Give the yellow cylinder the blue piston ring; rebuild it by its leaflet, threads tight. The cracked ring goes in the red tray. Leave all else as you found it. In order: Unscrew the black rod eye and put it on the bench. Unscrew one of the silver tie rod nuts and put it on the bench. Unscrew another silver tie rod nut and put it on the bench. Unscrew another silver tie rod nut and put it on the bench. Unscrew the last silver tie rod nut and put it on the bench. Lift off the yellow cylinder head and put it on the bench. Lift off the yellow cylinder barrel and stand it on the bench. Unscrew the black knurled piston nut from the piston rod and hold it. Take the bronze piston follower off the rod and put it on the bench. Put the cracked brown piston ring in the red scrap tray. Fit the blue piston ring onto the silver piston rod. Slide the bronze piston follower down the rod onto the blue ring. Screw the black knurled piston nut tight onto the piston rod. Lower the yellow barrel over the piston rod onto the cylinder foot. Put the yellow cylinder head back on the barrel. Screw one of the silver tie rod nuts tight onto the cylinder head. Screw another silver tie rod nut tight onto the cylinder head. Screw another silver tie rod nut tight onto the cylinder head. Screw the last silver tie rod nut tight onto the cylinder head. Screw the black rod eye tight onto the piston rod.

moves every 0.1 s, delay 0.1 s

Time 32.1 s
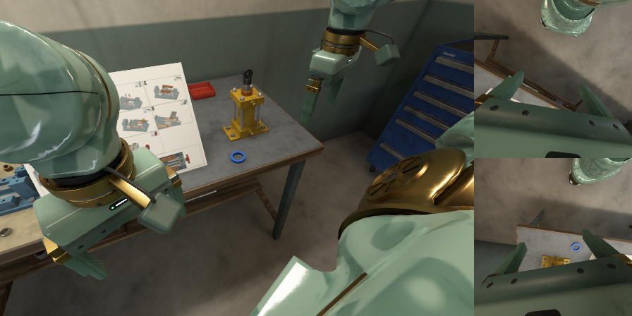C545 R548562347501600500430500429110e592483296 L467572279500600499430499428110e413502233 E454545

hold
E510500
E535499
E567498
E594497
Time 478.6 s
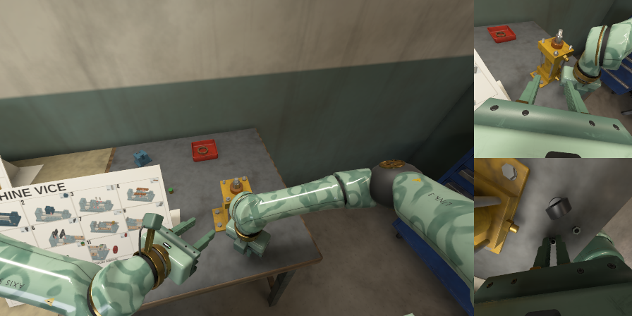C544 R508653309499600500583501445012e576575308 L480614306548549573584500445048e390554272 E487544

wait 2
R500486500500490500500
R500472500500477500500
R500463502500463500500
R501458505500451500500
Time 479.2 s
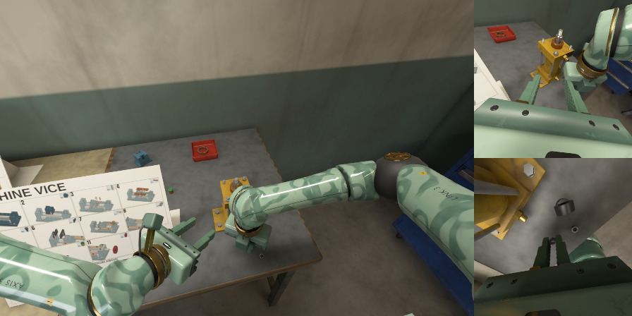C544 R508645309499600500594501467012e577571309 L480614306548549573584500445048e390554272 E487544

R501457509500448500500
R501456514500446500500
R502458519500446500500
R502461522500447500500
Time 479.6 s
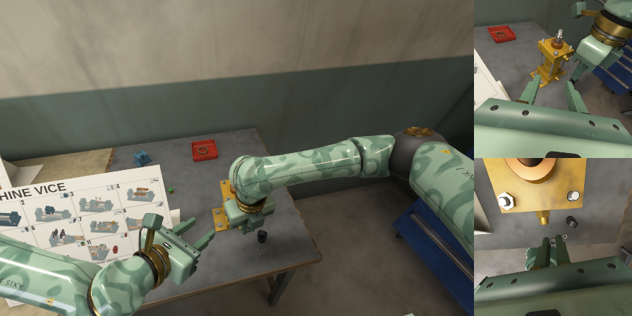C544 R508626314499600500589501546012e579560313 L480614306548549573584500445048e390554272 E487544

R502463525500447500500
R503465527500448500500e501490502
R503472527501454500500
R502483524501462500500
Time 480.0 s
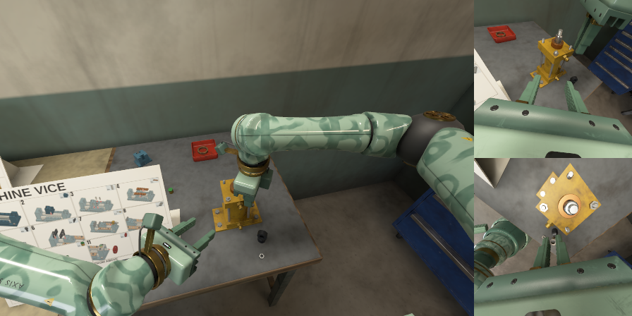C544 R510610325499600500529500596012e581553314 L480614306548549573584500445048e390554272 E487544

R502495517500471500500
R501507510500479500500
R501513505501488500500
R500513502
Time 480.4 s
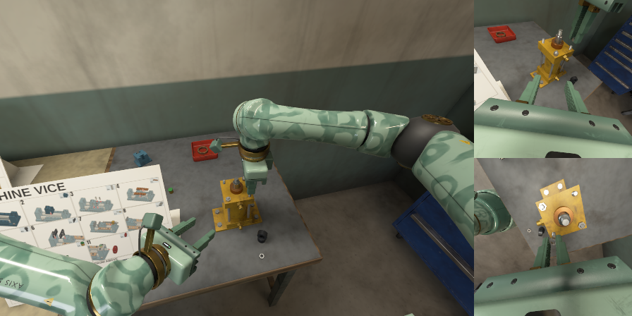C544 R510609332499600500489500599012e580554314 L480614306548549573584500445048e390554272 E487544

R500508500
hold
hold
hold
hold
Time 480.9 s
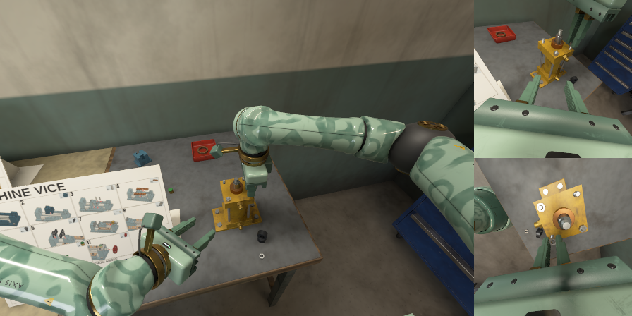C544 R510612332499600501488499599012e580557314 L480614306548549573584500445048e390554272 E487544

R500500499500492500500
R500501499500484500500
R499502499500486500500
R499502499500491500500
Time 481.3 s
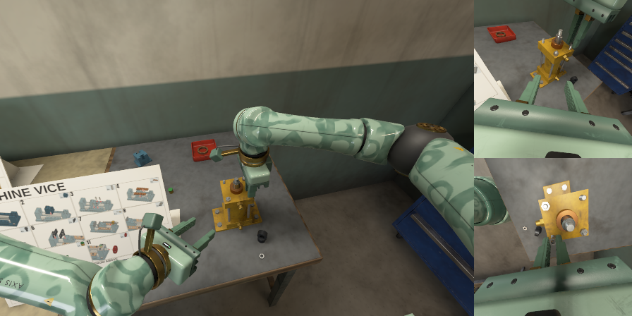C544 R510613332499600500473499596012e580558313 L480614306548549573584500445048e390554272 E487544

R500504499500495500500
R500506499
hold
hold
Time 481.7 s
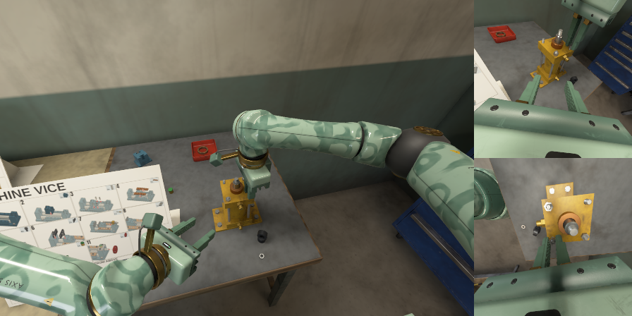C544 R510614332499600500467499595012e579560313 L480614306548549573584500445048e390554272 E487544

hold
R500502499500524499500
R500502500500548499500
R500502500500556499500
R501501499500557500500
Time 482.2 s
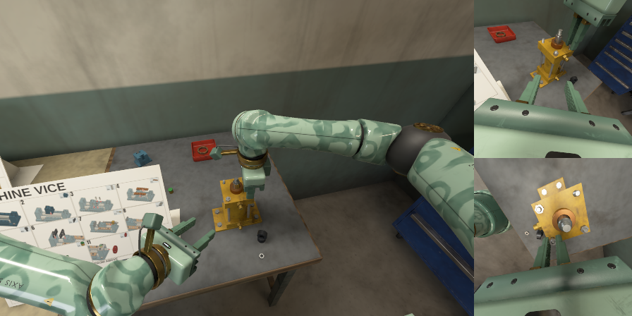C544 R510614333500600501514500599012e579556314 L480614306548549573584500445048e389554272 E487544

R501501499500557500500
R501501499500556499500
R500501499500557499500
R500501499500556499500
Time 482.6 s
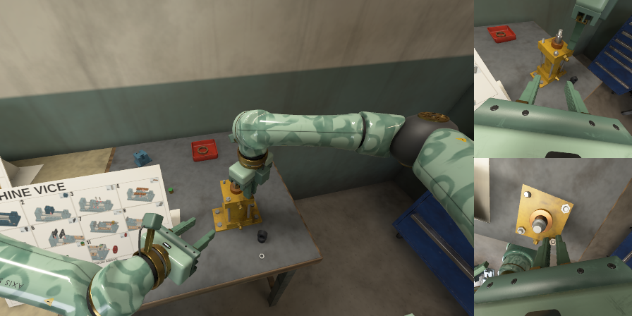C544 R510614332500600500578500562012e579553315 L480614306548549573584500445048e390554272 E487544

R500501499500556499500
R500501499500556499500
R500501499500556499500
R500501499500556500500
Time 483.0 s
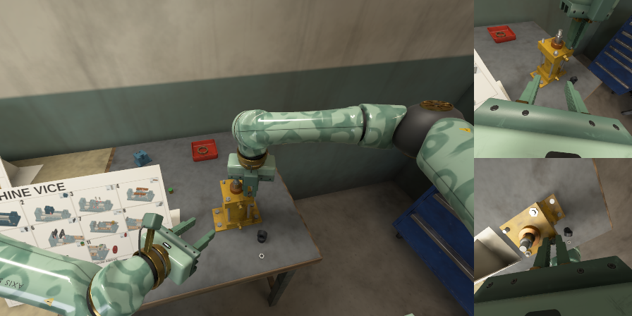C544 R510614332501600500598499480012e578548316 L480614306548549573584500445048e389554272 E487544

R500501499500556500500
R500501499500557500500
R499501499500556499500
R499500499500556499500
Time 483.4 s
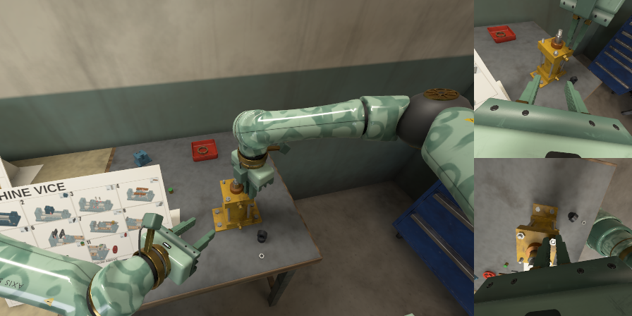C544 R510615332500600500548500412012e578543316 L480614306548549573584500445048e389554272 E487544

R499500500500556500500
R499500500500556500500
R499500500500556500500
R499500500500556500500
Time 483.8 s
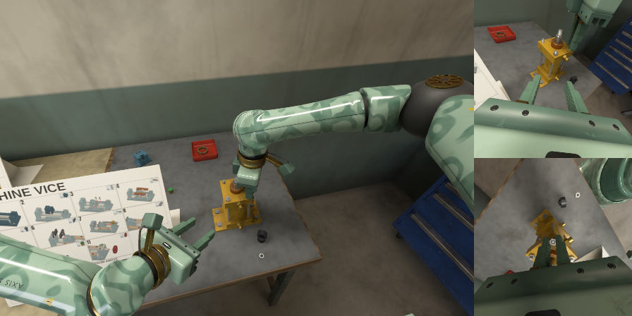C544 R510615332500600499463499407012e576538317 L480614306548549573584500445048e389554272 E487544

R499500501501557500500
R499500501501556500500
R499500501501556500500
R499500501501556500500
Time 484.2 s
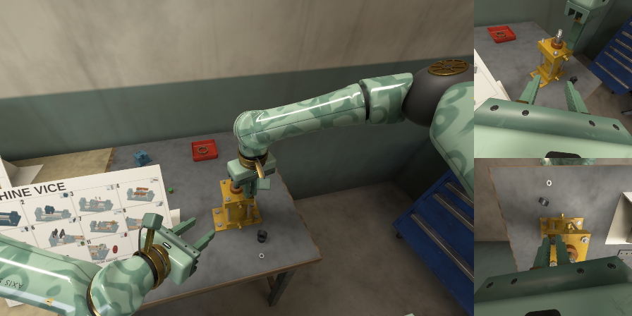C544 R510615332500600499405499468012e575533317 L480614306548549573584500445048e389554272 E487544

R499500502501556500500
R499500502501553500500
R499500502501533500500
hold
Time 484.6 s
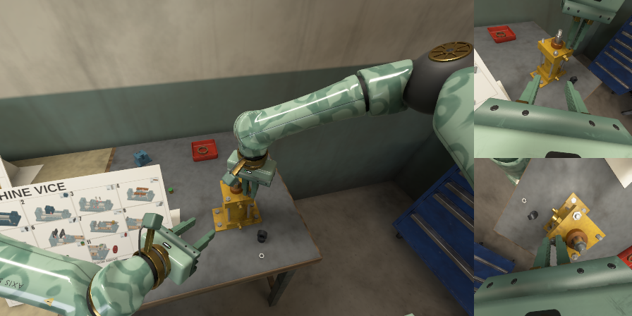C544 R510615332500600499413500550012e572528317 L480614306548549573584500445048e389554272 E487544

hold
hold
R500499502501500501510
R500499502501500501509
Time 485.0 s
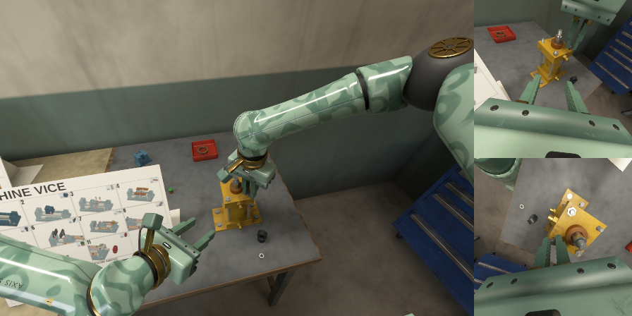C544 R510615332500600500418500558012e571527317 L480614306548549573584500445048e389554272 E487544

hold
R500500499500499500500
R500500499500489500500
R500499499500471500500
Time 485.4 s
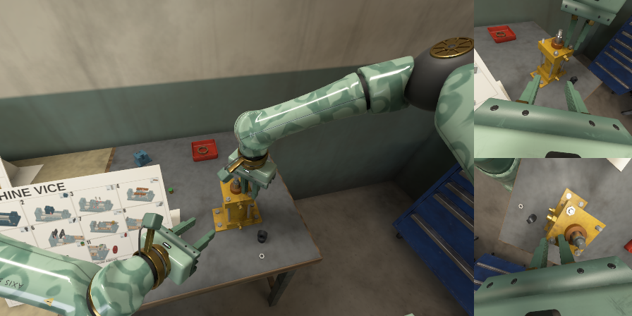C544 R510615332499600500417499555021e572527316 L480614306548549573584500445048e390554272 E487544

R500499500500456500500
R500500499500447500500
R500500499500443500500
R500500499500442500500
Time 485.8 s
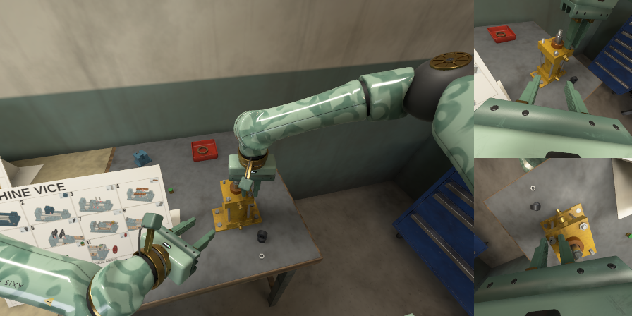C544 R510615332499600500403499477021e575533317 L480614306548549573584500445048e390554272 E487544

R500500500500443500500
R501500500499444500500
R501500499500443500500
R500500499500442500500
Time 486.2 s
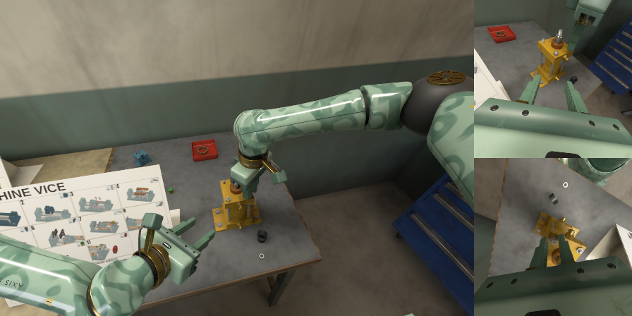C544 R510615332499600499446499416021e576538316 L480614306548549573584500445048e390554272 E487544

R500500499500443500500e500509500
R500500499500443500500
R500500500500443500500
R500500500500442500500
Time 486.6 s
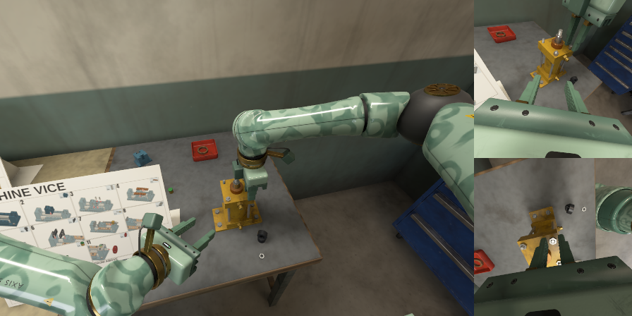C544 R510615332501600499541499409021e577544316 L480614306548549573584500445048e390554272 E487544

R500500500500442501500
R500500499500443501500
R501500499500443500500
R501500499500442500500
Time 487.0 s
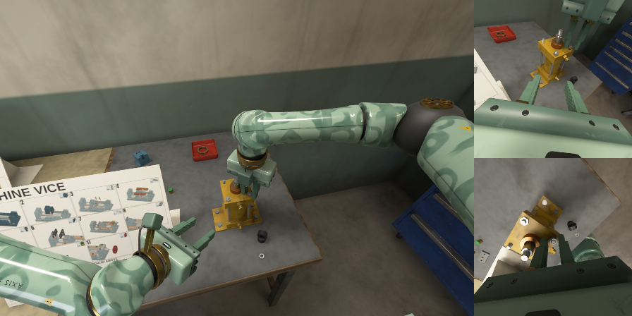C544 R510615332501600499597499475021e578549315 L480614306548549573584500445048e389554272 E487544

R500500500500443501500
R500500500500443501500
R500500499500443500500
R499500499500443500500
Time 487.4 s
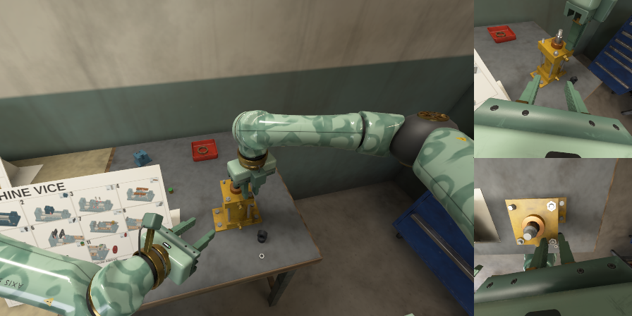C544 R510615332500600500587500550021e579553315 L480614306548549573584500445048e389554272 E487544

R499500499500442501500
R500500499500442501500
R501500500500457500486
R500500500500480500500
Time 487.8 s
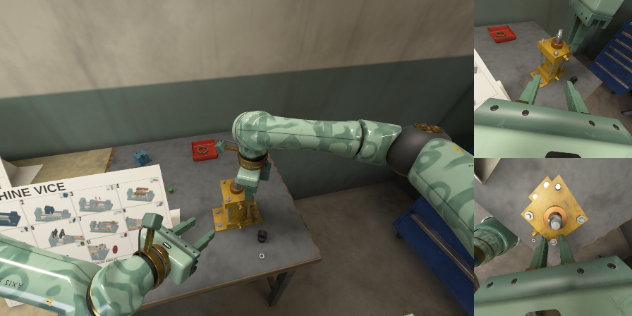C544 R510615332500600501518499598021e579558313 L480614306548549573584500445048e389554272 E487544

hold
hold
R499499499500513500500
R499499499500536500500
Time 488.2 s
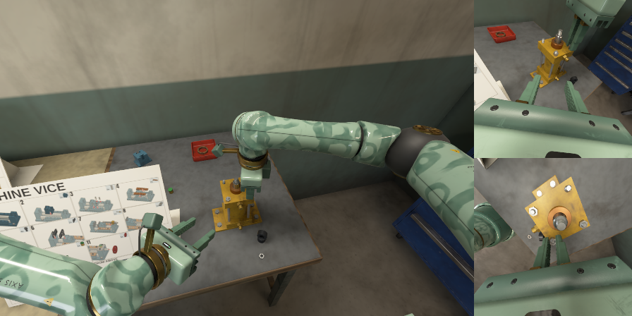C544 R510615332500600501512499599012e579559313 L480614306548549573584500445048e389554272 E487544

R499499499500551500500
R500499499500556500500
R500499500500557500500
R500499500500557499500
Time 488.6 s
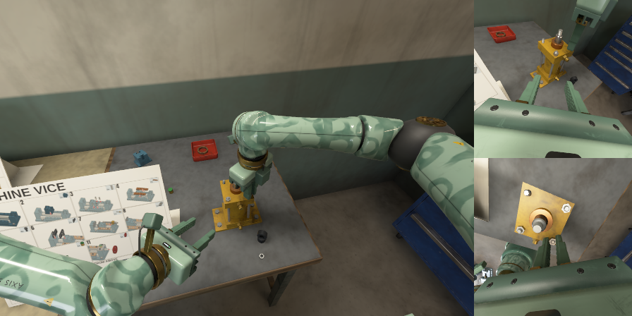C544 R510615332500600500578500563012e579555314 L480614306548549573584500445048e390554272 E487544

R500499500500556499500
R500499500501557499500
R500499500501556499500
R500499500500555499500
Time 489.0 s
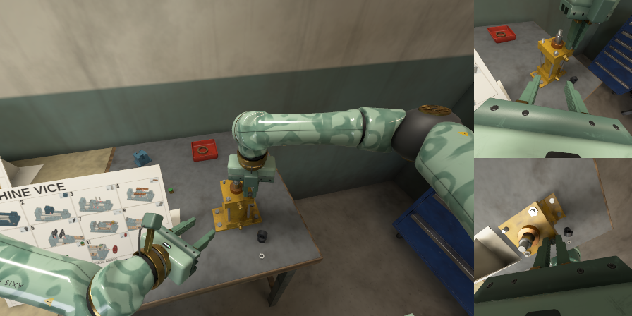C544 R510615332501600500598499481012e579550315 L480614306548549573584500445048e390554272 E487544

R500499500500556499500
R500499500500556499500e497485502
R500499500500557500500
R500499500501557500500
